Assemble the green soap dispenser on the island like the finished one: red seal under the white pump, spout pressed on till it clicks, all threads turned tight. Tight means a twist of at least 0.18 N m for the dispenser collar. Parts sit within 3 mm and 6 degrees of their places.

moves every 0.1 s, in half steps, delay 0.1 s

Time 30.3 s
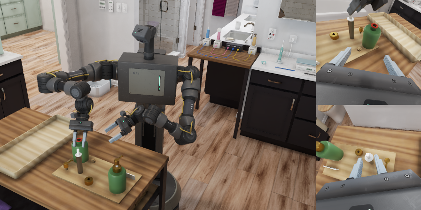C528 R408727561495574433400500507034e356671630 L439734596419550470465500594097e546736607

hold
R500504497 L500500500
R500508493e502494496
R500516483501500502500e507488493
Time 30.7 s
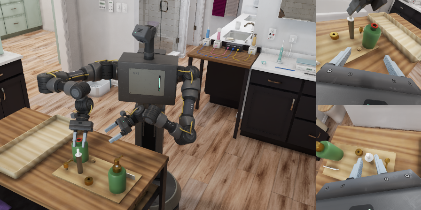C528 R408727561495574433400500507034e356672630 L439734596419550469465500594097e545736607

R499522478e507490493
R499524478e505498494
R499518481e504500495
R499510488e502500499
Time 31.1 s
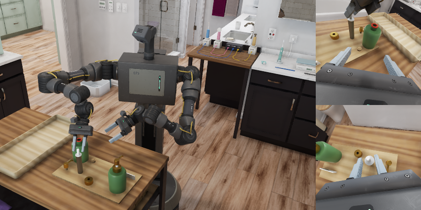C528 R408731557495574433400499508034e357670629 L439734596419550469465500594097e545736607

R498506494e500500500
R500502497
hold
hold
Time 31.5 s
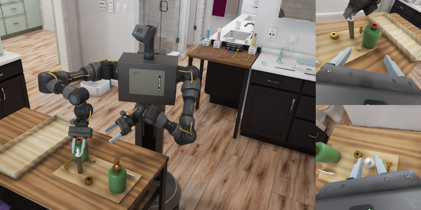C528 R407732556495574433400500507034e357670629 L439734596419550469465500594097e545736607

R500500500500500500473
hold
hold
hold
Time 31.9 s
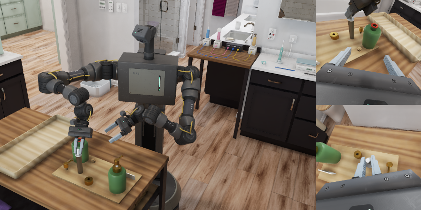C528 R407732556495574433400500507011e357670629 L439734596419550469465500594097e545736607

hold
hold
R501500502500500500496
R501500502500500500504
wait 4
R500486500
R500468500
R500438500e506450501
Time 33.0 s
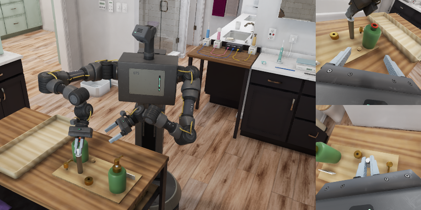C528 R408732556495574433400500507011e357670629 L439734596419550469465500594097e545736607

R502414499e507420507
R502398499e512402511
R501394502e512396521
R500396510500494500500e504406534
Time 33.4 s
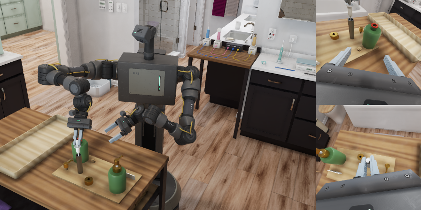C528 R408717556495574433400500507011e358657630 L439734596419550469465500594097e545736607

R497408524502486499500
R491442557502476499500
R484476589500468500500
R481498609500464500500
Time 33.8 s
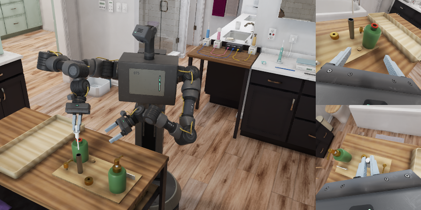C528 R407699561501575434400500499011e356644639 L439734596419550469465500594097e545736607

R483502608500466500500
R489502581500474500500
R495502552500482500500
R500504524
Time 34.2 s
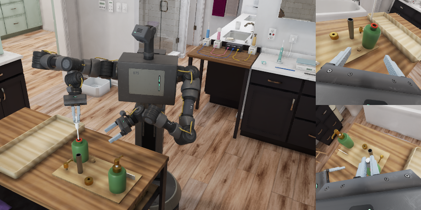C528 R404699580515574435403500477011e343650657 L438734597419550469465500594097e545736607

R500504507502496499500
R500502500
hold
hold
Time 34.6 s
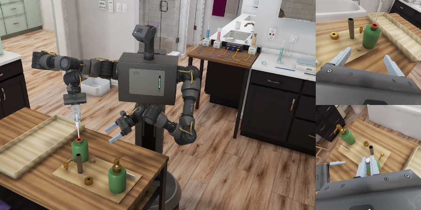C528 R403700583518575436404500473011e341652661 L439734596419550469465500594097e546736607

R500506500
R500516500
R500534500e497512500
R500550500e496520498
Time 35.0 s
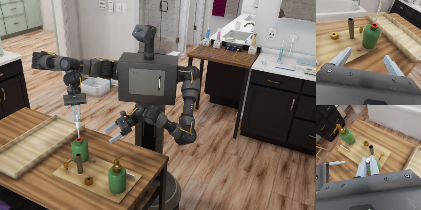C528 R404701583518575436404500473011e340653661 L439734596419550469465500594097e545736607

R500566503e497530495
R500572503e495534496
R501568502
R500562500
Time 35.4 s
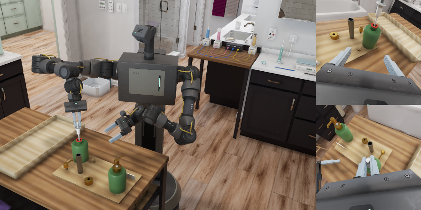C528 R403713584518575436404500473011e339657660 L439734596419550469465500594097e545736607

R500550500
R500542500
R501536502
R501532502
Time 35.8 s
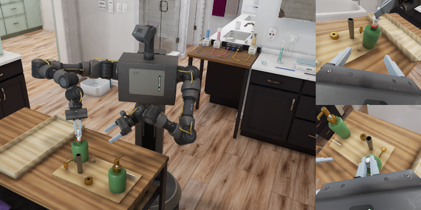C528 R403723583518575436404500473011e339663659 L439734596419550469465500594097e545736607

R501524502
R500516500500500500525
R500508500
hold
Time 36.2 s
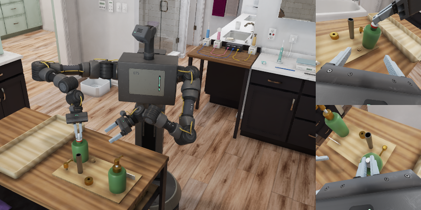C528 R403728584518575436404500473011e338667659 L439734596419550469465500594097e545736607

hold
hold
hold
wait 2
R500490500
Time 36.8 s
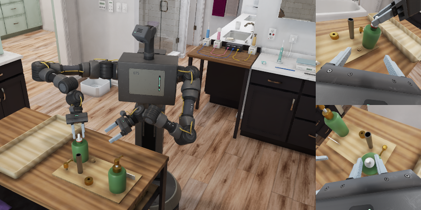C528 R403729584518575436404500473036e338667659 L439734596419550469465500594097e545736607

R502480499500500500520
R504466495501498502500
R508460487505494504500
R516478464511486509500
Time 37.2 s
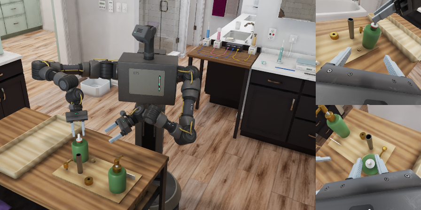C528 R404724583518575436404500472045e339665659 L438734596419550469465500594097e545736607

R526506443519478516500
R532528431523474518500e554474406
R533532428524472517500e563476405
R529530430524472517500
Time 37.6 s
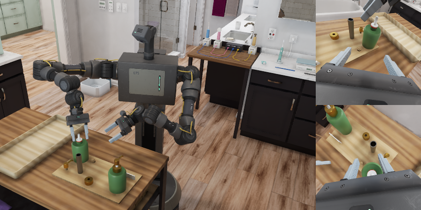C528 R409726572519584449409495458056e346660646 L439734596419550469465500593097e545736607

R530528432523472518500
R530528432523472518500
R529530430523472518500
R528530432523472518500
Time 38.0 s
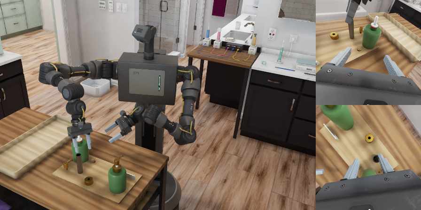C528 R415731558516593467420493440056e361656628 L438734596419550469465500594097e545736607

R527530430523472518500
R528528429523474518500
R526530433523474518500
R520538449522474517500
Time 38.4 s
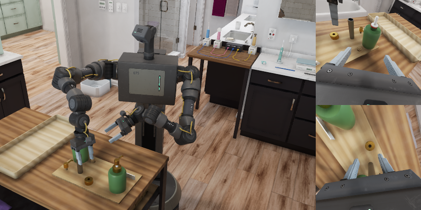C528 R420738545509599486434496425056e384656611 L438734596419550469465500593097e545736607

R511546468519476516500
R503544483515482514500
R498532494509488509500
R497516500503494505500
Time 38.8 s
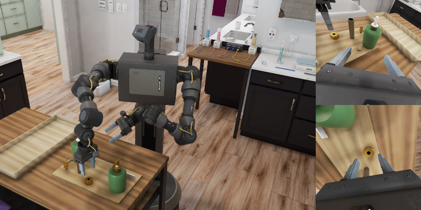C528 R423746539501600499446500416056e411662601 L439734596419550469465500594097e545736607

hold
hold
hold
R500500500
R500506500
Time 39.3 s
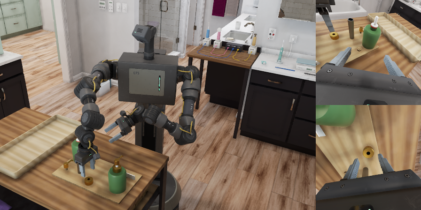C528 R422747539500600500448500415056e415664600 L439734596419550469465500594097e545736607

R500516500
R498534501
R498552501
R498558501
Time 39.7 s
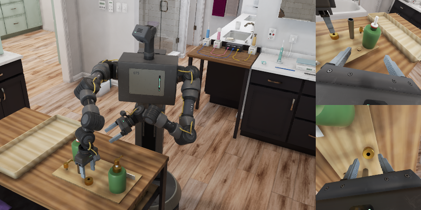C528 R422750539500600500448500415056e415666600 L439734596419550469465500594097e545736607

R500550500
R502536499
R500524500
R502512499
